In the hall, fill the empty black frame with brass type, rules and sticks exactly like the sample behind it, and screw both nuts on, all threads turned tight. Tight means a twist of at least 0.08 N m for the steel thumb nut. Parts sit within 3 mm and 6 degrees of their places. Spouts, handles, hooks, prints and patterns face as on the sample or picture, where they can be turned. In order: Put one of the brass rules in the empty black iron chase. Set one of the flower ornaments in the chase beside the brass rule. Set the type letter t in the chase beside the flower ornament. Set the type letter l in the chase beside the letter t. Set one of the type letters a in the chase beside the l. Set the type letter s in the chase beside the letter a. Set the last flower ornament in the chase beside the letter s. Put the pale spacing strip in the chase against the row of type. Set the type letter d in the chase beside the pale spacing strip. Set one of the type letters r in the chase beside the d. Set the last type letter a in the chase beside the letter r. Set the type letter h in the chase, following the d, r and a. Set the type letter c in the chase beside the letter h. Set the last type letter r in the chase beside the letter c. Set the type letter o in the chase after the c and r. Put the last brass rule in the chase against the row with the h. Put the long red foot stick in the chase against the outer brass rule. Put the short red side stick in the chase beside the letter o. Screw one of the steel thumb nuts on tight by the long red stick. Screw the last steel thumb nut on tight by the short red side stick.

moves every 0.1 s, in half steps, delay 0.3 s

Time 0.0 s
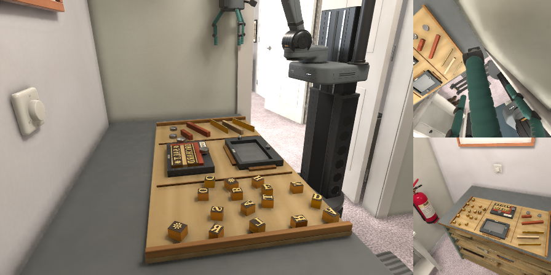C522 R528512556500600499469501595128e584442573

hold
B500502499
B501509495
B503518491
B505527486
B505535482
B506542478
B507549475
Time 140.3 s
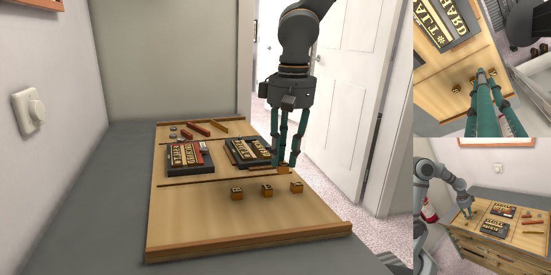C522 R543572396497600499592503540031e584454394

B502492503
B505482506
B507472510
B508463514
B510455517
B512447519
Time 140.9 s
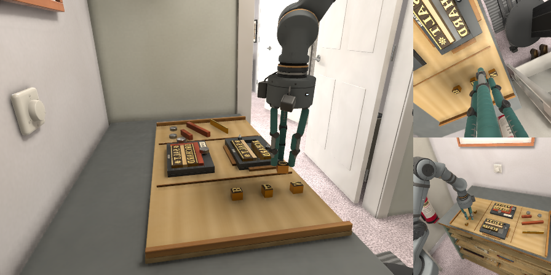C522 R542572399497600500591503541031e584455399

B512441521
B512437523
B511435524
B510433525
B509433524
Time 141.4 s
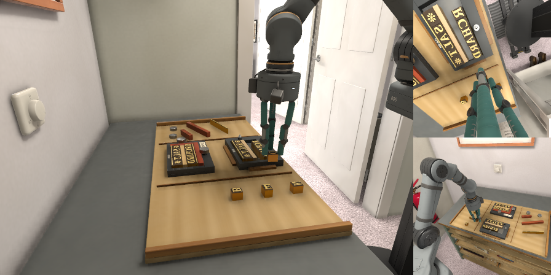C522 R539572418497600499588503547031e581455422

B507435524
B506438522
B505443521
B503449518
B502457516
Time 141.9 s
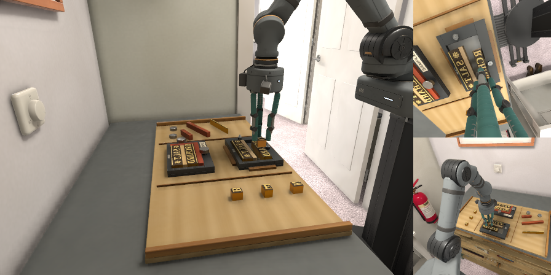C522 R537572442498600499583503555031e578455449

B501466513
B500475509
B500485505
hold
hold
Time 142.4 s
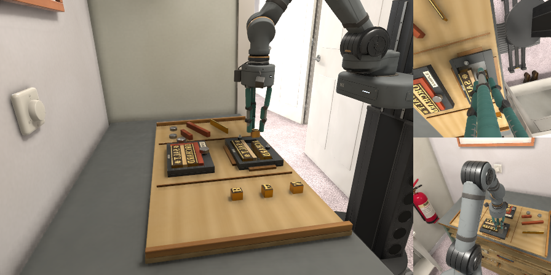C522 R536572458498600498580503560031e577454466

B500500500
R500506504502502501500
R499512509502506501500
R499514506
R500514500
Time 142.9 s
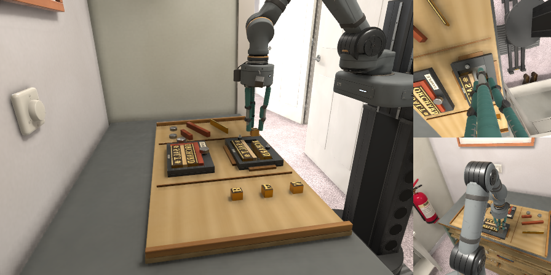C522 R536572459497600499580503561031e577455467

R500516500
R500518500
R500522500
R500526500
R501522498
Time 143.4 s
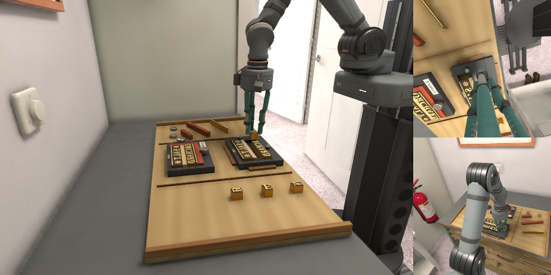C522 R536576461497600500581503559031e574457467

R501514498
R502508497
R500504496
hold
hold
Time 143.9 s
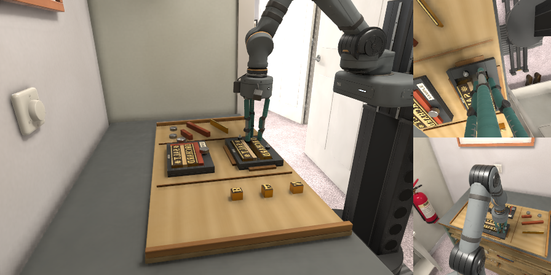C522 R536582460497600500581502558031e572460466

R500500500
hold
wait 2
R500500500500500500510
R500500500500500500505
hold
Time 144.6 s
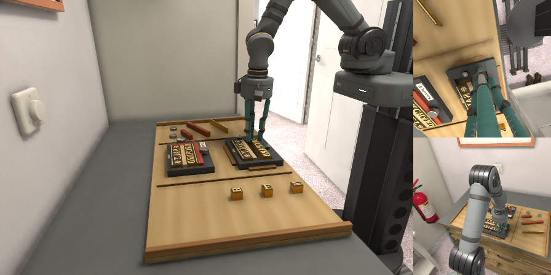C522 R536582460497600500581503559031e572460466

hold
R500496500
R498486499
R496472507
R489458523500502500500
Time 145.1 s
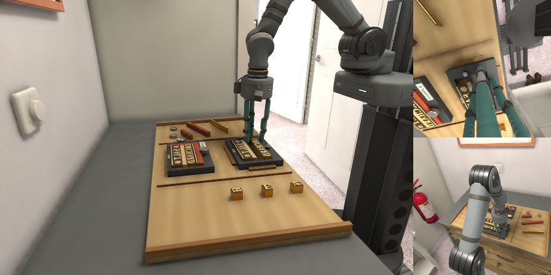C522 R536581460497600500581503558041e572460466

R475458548498504499490
R460476576499508497500
R451494596499510497500
R445502607501510498500
R444506608501510498500
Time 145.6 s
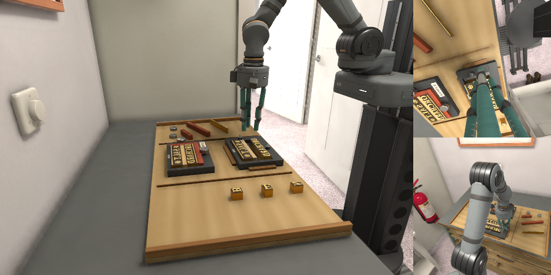C522 R531573470497600499583503556026e573456473

R444514608501510498500
R446522605501508498500
R454530591500508500500
R464530569500506500500
R479520541502504501500
